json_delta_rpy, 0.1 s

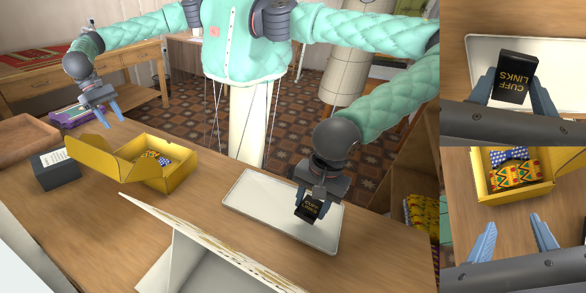R 729 -16 988, -9 46 -88, 98 19 0, 50. L 591 662 931, 1 0 -100, -1 -100 0, 49. Base. Camera 1024 727 1390, -62 -52 -59, -65 76 0

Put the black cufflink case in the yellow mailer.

{"left": {"position": {"x": 4.2, "y": -22.1, "z": 5.6}, "rotation": {"roll": 0.1, "pitch": -0.1, "yaw": 0.6}, "grip": 0.42}}
